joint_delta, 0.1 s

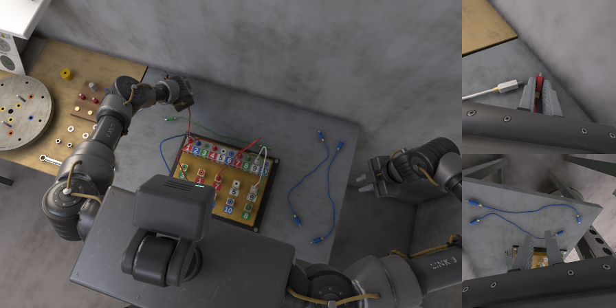R joints 98 62 -121 109 -59 12 21, 411 -380 198, -13 28 -95, -91 -42 0, 21. L joints 65 19 -126 52 -37 -49 -4, 663 403 15, 58 56 -59, 69 -72 0, 13. Torso joints 895. Base. Camera 83 -101 1238, 27 13 -95, 31 -95 -4

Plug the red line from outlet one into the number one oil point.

R500498500498500501500500 L501500500499501504498487 B500500500
